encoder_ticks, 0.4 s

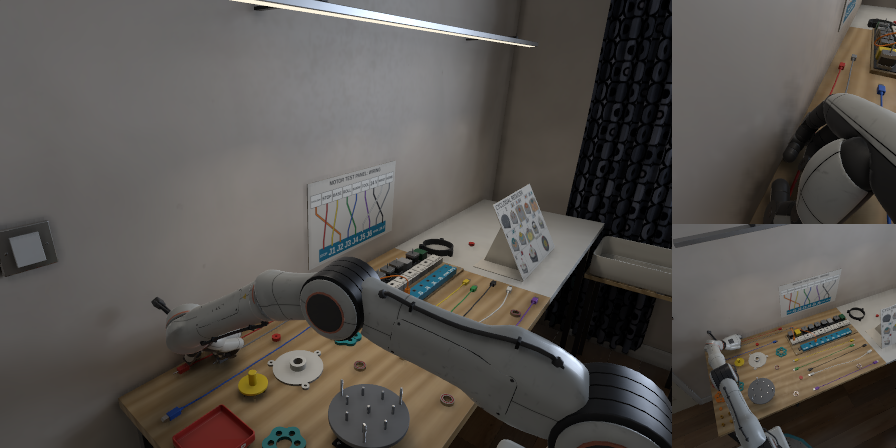R joints -6 73 49 135 -54 -23, 931 -58 7, 51 2 -86, 4 -100 0, 12, tips 24 42 155, 25 91 157, 9 62 106, -14 57 94, -31 55 84. Torso joints 536. Base. Camera 106 465 717, 56 -75 -35, -80 -60 1
1985,2881,2609,3587,1429,1783,12,24,42,155,25,91,157,9,62,106,-14,57,94,-31,55,84,536,0,0,2048

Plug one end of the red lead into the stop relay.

1985,2889,2603,3586,1430,1784,12,24,43,155,25,91,157,9,62,105,-14,57,94,-30,55,84,536,0,0,2048
